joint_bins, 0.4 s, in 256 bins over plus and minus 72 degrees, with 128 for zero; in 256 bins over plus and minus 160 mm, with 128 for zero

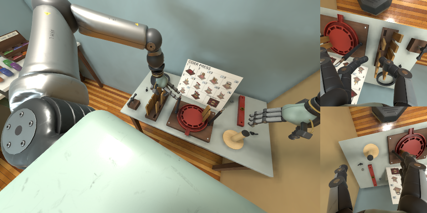R joints 131 44 -132 112 -69 23 61, 496 -274 370, -1 0 -100, 0 100 0, 126, tips 0 -75 145, 23 74 147, 0 74 147, -23 74 147. L joints 114 53 -122 118 -65 8 77, 471 251 280, 3 -11 -99, -24 96 -12, 25, tips 0 22 145, 23 -103 129, 0 -21 146, -23 -102 129. Torso joints 841. Base. Camera 113 37 793, 45 28 -85, 52 -85 0

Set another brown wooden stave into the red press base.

128 128 128 128 128 128 128 255 128 128 128 128 128 128 128 128 128 128 128 128 110 131 125 119 137 116 106 51 128 128 128 128 128 128 128 128 128 128 128 128 128 128 128 128
